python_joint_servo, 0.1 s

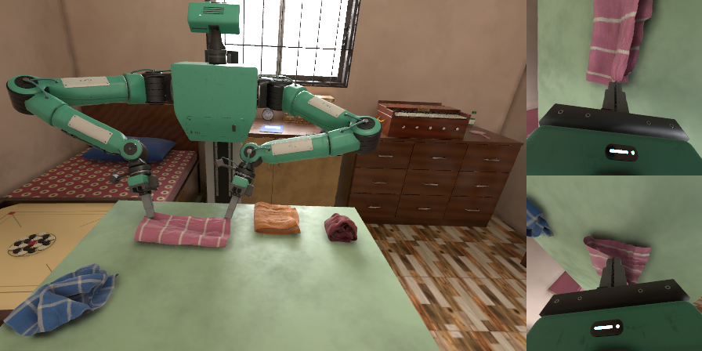R joints 92 52 -122 131 -145 48 7, 485 -159 831, 45 32 -83, -88 -1 -48, 2. L joints 76 44 -106 132 29 -63 9, 475 87 831, 51 -31 -80, -84 0 -54, 1. Torso joints 602. Base. Camera 1265 176 1320, -92 2 -40, 0 100 4
right.servo_j([1.602, 0.916, -2.134, 2.293, -2.525, 0.834, 0.114])
right.gripper.move(0.002)
left.servo_j([1.320, 0.769, -1.846, 2.304, 0.500, -1.105, 0.157])
left.gripper.move(0.001)
torso.move(0.602)
base.move(0.000, 0.000, 0.000)

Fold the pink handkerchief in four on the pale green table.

right.servo_j([1.497, 0.937, -2.082, 2.304, -2.625, 0.869, 0.123])
right.gripper.move(0.005)
left.servo_j([1.277, 0.759, -1.878, 2.314, 0.386, -1.125, 0.202])
left.gripper.move(0.000)
torso.move(0.604)
